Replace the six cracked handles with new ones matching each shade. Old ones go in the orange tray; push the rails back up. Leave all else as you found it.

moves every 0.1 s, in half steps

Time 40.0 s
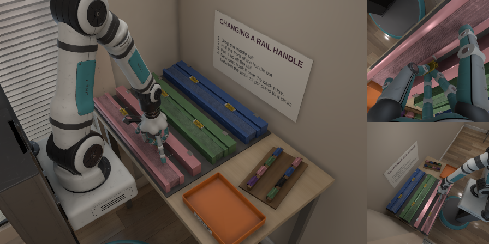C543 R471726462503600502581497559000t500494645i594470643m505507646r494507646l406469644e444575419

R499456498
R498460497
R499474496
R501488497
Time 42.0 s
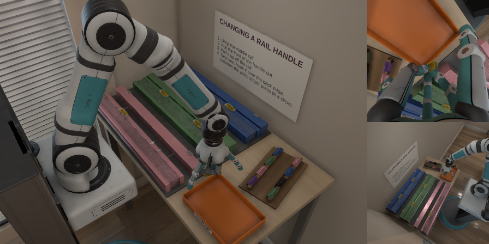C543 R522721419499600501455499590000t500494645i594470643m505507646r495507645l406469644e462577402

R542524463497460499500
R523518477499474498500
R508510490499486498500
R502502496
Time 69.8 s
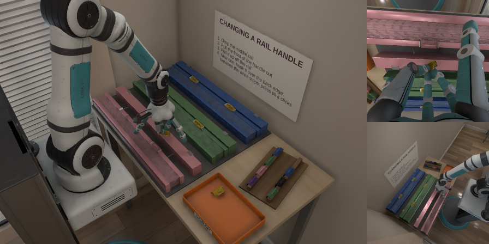C543 R480716464503600503523496597000t500494645i600468640m506506647r496506647l411471645e442573412

R573500421497468499500
R573502418496468498500
R573504418496468498500
R573504418497468499500
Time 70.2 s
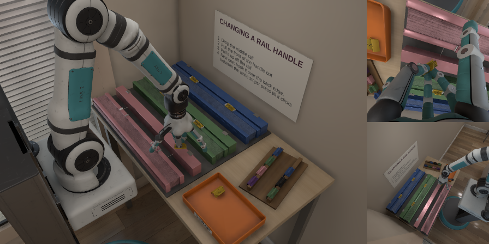C543 R496717447502600503499497600000t500494645i600468640m506506647r496507647l411471645e447573407

R574504420497468499500
R576506419497468499500
R574508420497468499500t500529476r523470466
R573508418497468499500
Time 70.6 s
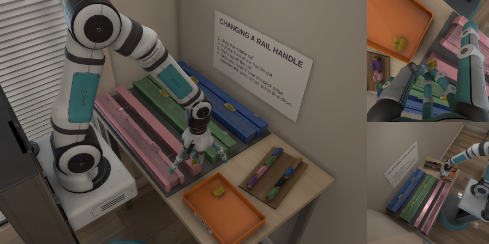C543 R512718430501600502475498597000t500494645i600468640m506506647r496507647l411471645e455574404

R573510418496468501500
R573514421497468499500
R568518429497470499500
R559518437497470499500
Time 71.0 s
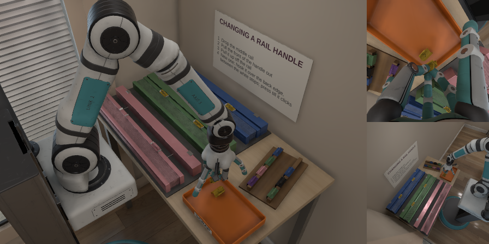C543 R525721416500600501456499590000t500493645i600468640m506506647r496506647l411471645e466578400

R541516454497474499500
R525512472497482499500
R510506486499490498500
Rr523470465
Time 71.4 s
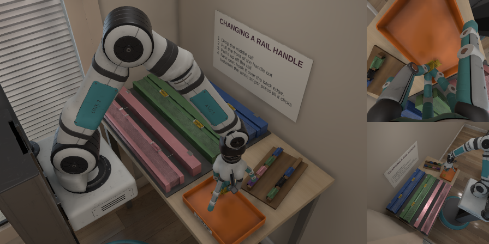C543 R533724407499600500441500581000t500493645i600468640m506506647r496506647l411471645e472581398

hold
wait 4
R497498499
hold
Rm483475476r523470464
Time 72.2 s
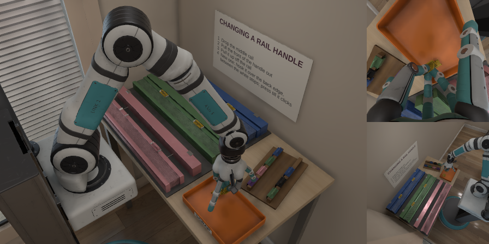C543 R533724407500600500441500581000t500493645i600468640m506506647r496506647l411471645e472581398

hold
hold
R497524499
R497548499
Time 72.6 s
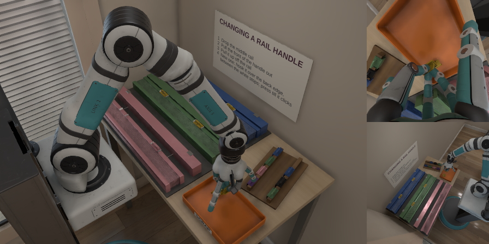C543 R533726407500600500441500581000t500493645i600468640m507506647r496506647l411471645e473582398

R500552500
R500542500
R497528499500500500500
R497516499t501529477r523469463
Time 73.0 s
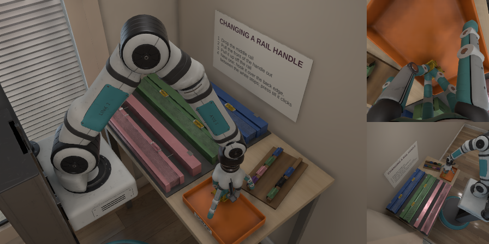C543 R533736407500600500441500581000t500493645i600468640m507506647r496507647l411471645e480587399

R499506498
hold
hold
hold
Rt501516490m490486490r514482484
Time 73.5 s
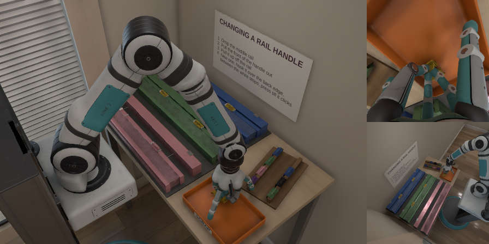C543 R533737407500600500441500581000t500493645i600468640m507506647r496507647l411471645e481587399

Rt500500499m500499500r500499500
Rt500499500m500501500r500501500
Rm500500499r500500499
Rt500500499m500500499r500501499
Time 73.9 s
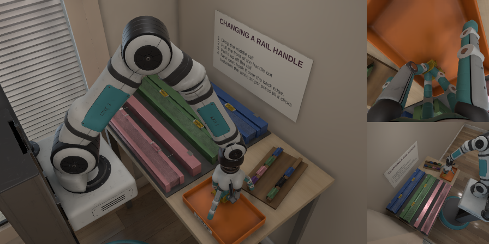C543 R533737407500600500441500581004t500491646i600468640m508508648r495508648l411471645e481587399

Rm500500499
Rt500496499i501500499m502503499r498503499l498500499
Rt500494500i506498495m501504499r497504499l489497494
Rt500493501i505498496r497503500l484495491
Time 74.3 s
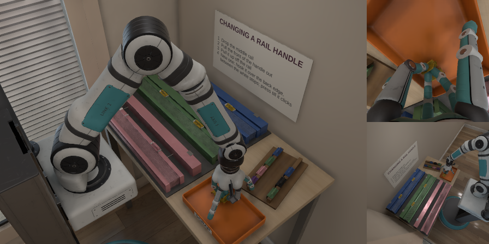C543 R533737407500600500441500581009t500487645i599468640m509510647r493510646l408470644e481587399

Rt500497501i512496490r498502500l486496491
Rt500501501m499501500l488496491
Ri508497494l491497492
hold
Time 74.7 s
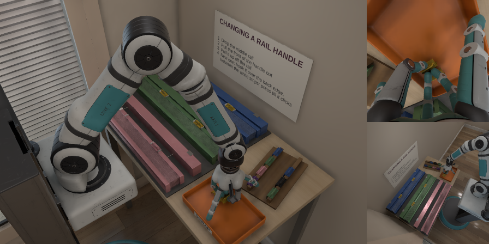C543 R533737407500600500441500581013t500485646i608465634m509512647r492512647l392465633e481587399

Ri504499497l496499497
Ri504499496
Rl499500499
Ri502499498
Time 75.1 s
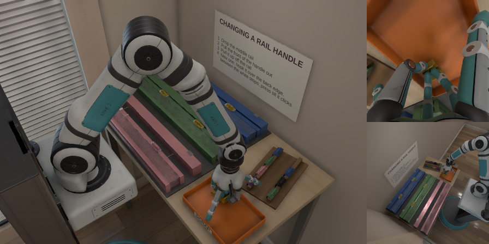C543 R533737407500600500441500581013t500486647i611464631m508512647r491512647l388464629e481587399

Ri502499498
R499496498t500498500m501501500r499501500
R499476498t500494500i502499498m503504500r497504500
R501454502t500491500m505507500r495507500
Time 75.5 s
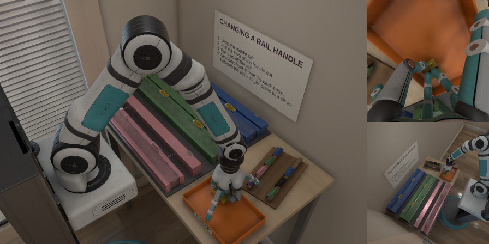C543 R533735407500600500441500581016t500484647i612463630m509513646r491513646l388464629e480586399

R513446513500498500500t500492500i501500499m505507500r495507500
R530452524501494502500
R550462536502490503500
R563470545502488503500
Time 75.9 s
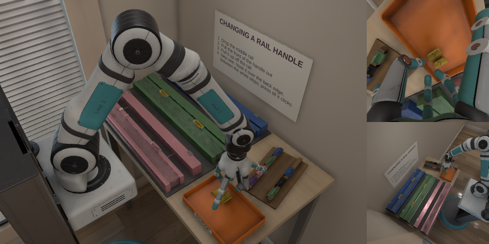C543 R540725412499600501438499578032t500476647i613463629m514520646r486520646l388464629e476584400

R567480552501488502500
R568486553503488501500
R567492552503488501500
R569498550503488501500
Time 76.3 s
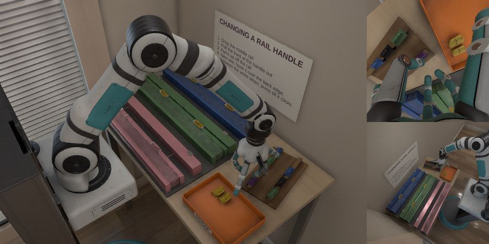C543 R555722424497600501431497572032t500476647i613463629m514520646r486520646l388464629e483590405

R564504547503488501500
R554506541503488501500
R539506530503492501500
R524506518503494501500
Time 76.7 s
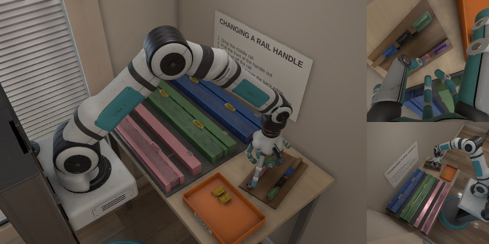C543 R567724433496600502425495566032t500476647i613463629m514520646r486520646l388464629e491599409

R510504508
R504502502
hold
hold
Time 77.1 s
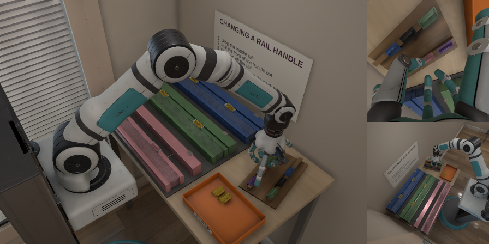C543 R568724434495600503424494565032t500476647i613463629m514520646r486520646l388464629e493600410

hold
R500522500t500503500m498497500r502497500
R500544500500498500500t500505500m498496500r503496500
R500548500t500505500m497496500
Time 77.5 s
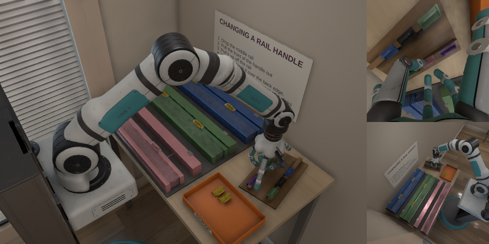C543 R569731434495600503424494564026t500479647i613463629m513517647r488518647l388464629e495603411

R500536500t500505500m497496500r503496500
R499524498t500505500m497496500r503496500
R497512499t500505500m497496500r503496500
R497504499t500505500m497496500r503496500
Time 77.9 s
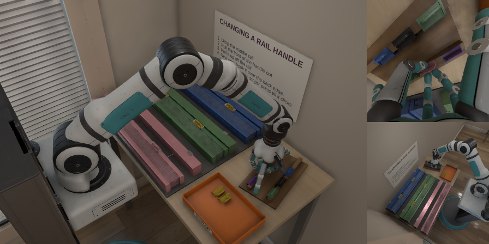C543 R569735435495600503424494564015t500485647i613463629m509513647r491513647l388464629e497606411

Rt500505500m497496500r503496500
Rt500505500m497496500r503495500
Rt500505500m497495500r503495500
Rt500505500m497495500r503495500
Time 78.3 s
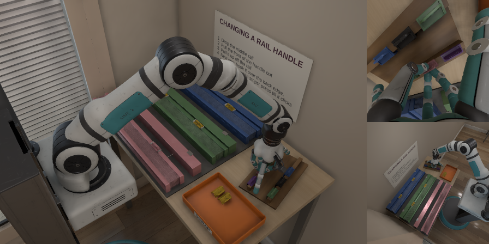C543 R569735435495600503424494564005t500490647i613463629m507509647r493509647l388464629e497606411

Rt500500499m496495501r504495501
Rt500502499m496495501r505495501
Rt500508496i498500501m496496496r504496496l500500501
Rt500513493i494502505m493493492r507493492l502500502
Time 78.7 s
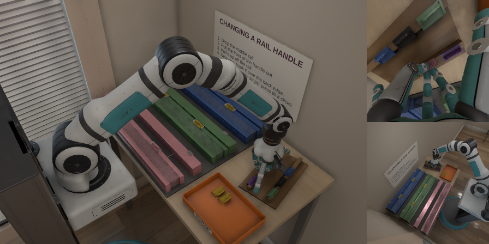C543 R569735435495600503424494564002t500490648i611464630m507506649r494506649l387463629e497606411

Rt500516490i494502505m491490489r508491489l506502505
R497498499i494502505l506502505
R494488502t500513492i494502505m492490492r508490492l506502505
R494470502i494502505l506502505
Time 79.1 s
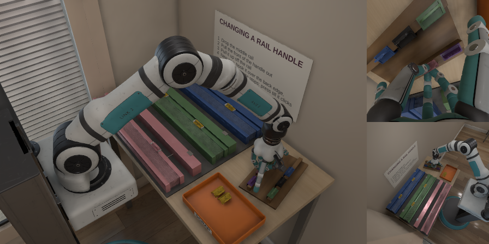C543 R568734435495600503424494564001t500493646i604466636m506507647r494508647l394466635e496606411

R496454501t500512493i494502504l506502505
R497448499i494502504r509489492l506502504
R499452498i494502504l506502504
R499470498i493502504m493489493l507502504
